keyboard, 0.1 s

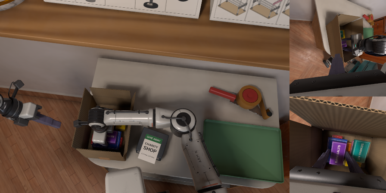R -164 1161 290, 0 100 0, 12 0 99, 64. L -333 991 292, 56 82 -6, 82 -57 -9, 0. Base. Camera 1239, 1 92 38, 100 -1 0

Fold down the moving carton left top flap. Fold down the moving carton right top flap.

R> d1 r25 w1 z40 L> d14 f1 s12 i1 j1
